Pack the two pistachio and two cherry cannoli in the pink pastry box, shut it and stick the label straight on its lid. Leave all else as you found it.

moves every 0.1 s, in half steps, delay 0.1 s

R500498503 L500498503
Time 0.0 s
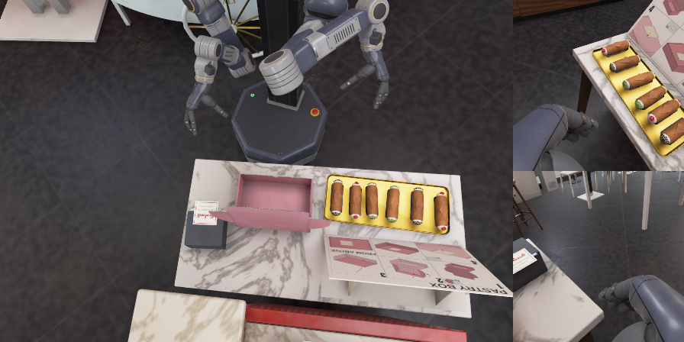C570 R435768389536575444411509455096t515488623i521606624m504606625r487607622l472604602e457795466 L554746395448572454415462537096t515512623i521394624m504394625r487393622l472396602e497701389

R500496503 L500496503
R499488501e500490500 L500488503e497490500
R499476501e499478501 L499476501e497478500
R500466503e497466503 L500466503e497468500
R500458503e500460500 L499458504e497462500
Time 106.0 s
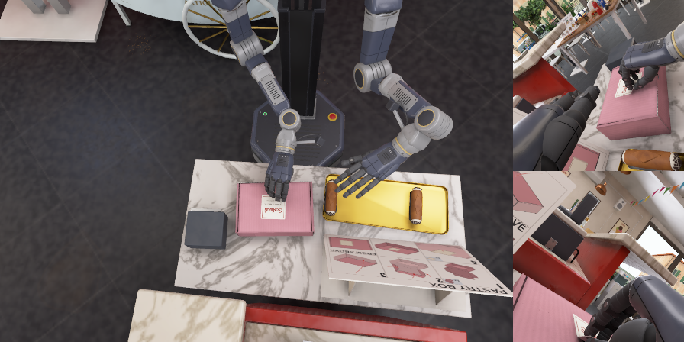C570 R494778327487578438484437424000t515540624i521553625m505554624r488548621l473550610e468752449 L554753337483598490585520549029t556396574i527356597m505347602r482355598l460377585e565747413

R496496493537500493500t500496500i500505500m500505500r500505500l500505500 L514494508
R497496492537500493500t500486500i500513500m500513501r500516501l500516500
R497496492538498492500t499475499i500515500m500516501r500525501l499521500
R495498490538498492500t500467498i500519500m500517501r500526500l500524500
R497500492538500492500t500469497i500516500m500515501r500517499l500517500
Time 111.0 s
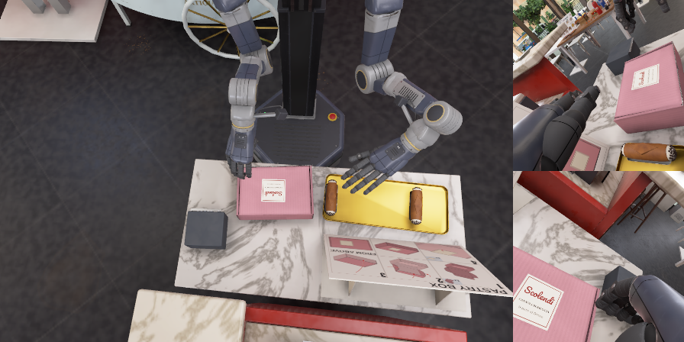C570 R472752349502600507480507402079t515500624i521594625m504594625r487594621l473592608e476747431 L557752338483598490585520549029t556396574i527356597m505347602r482355598l460377585e566746413

R553552490
R562560487
R561566489
R549566492
R528560496
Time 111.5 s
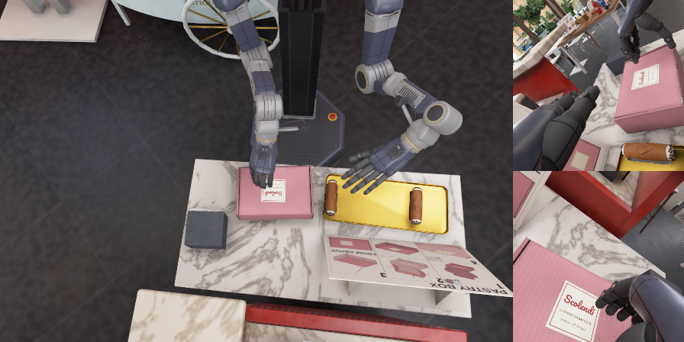C570 R487768345501600507480507402079t515500624i521594625m504594625r487594621l473592608e476749436 L558752338483598490585520549029t556396574i527356597m505347602r482355598l460377585e566746413

R510552501
R500538503
R499522501
R499510501
R499510504
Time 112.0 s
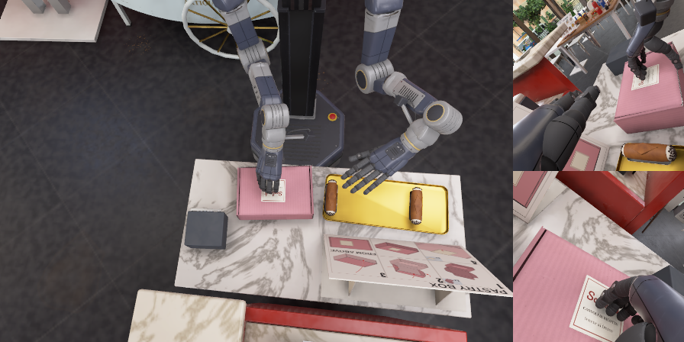C570 R490778344501600506480506402079t515500624i521594625m504593625r487594621l473592608e474750439 L557752338483598490585520549029t556396574i527356597m505347602r482355598l460377585e566746413

hold
R497508503
R497496503i499501500
R497482503m501502501
R497466503
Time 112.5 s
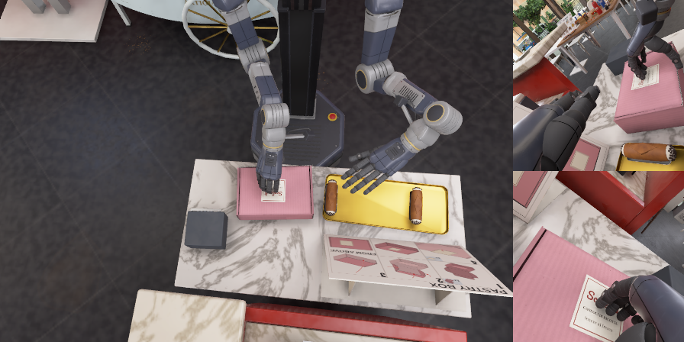C570 R490778345501600506480506402080t515500624i521595625m504594625r487594621l473592608e473750439 L558752338483598490585520549029t556396574i527356597m505347602r482355598l460377585e566746413

R496452504t500497500i500502500m500502500r500503500l499506498
R483440509
R468434514t500497500i501503500m500503500r500504500l499506498
R454434520t500496500i500504500m500504500r500504500l500505497
R445436523i500503500l500503498
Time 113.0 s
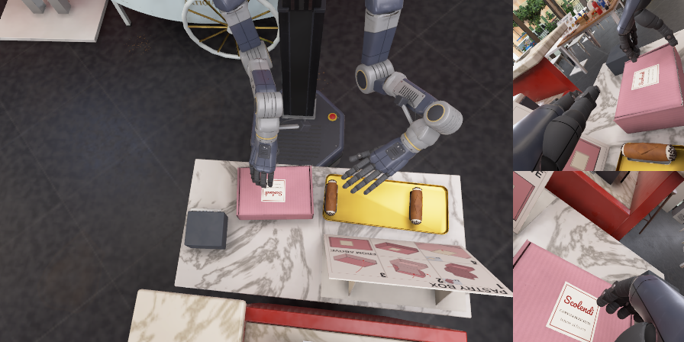C570 R484761347502600507480507402088t515495624i521599625m504598626r487599622l472598605e475749435 L558752338483598490585520549029t556396574i527356597m505347602r482355598l460377585e566746413

R443440523t500494500i500503500m500506500r500506500l500505497
R445444523t500497500i500503500m500503500r500503500l500503499
R455452518t500495499i500505499m500505500r500505500l500504498
R465464514e492494479
R480480509e488498486
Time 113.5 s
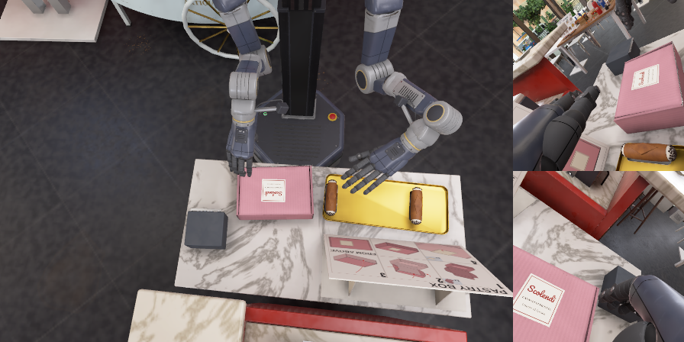C570 R471748352502600507480507402096t515489623i521605625m504605626r487605622l472603603e475747431 L557752338483598490585520549029t556396574i527356597m505347602r482355598l460377585e566746413

Re493500493
hold
hold
hold
hold
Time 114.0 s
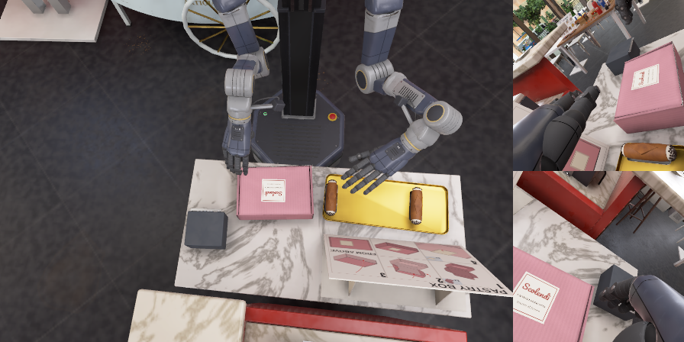C570 R470747352502600507480507402096t515488623i521606624m504606626r487607622l473602604e474747430 L558752338483598490585520549029t556396574i527356597m505347602r482355598l460377585e566746413

hold
hold
hold
hold
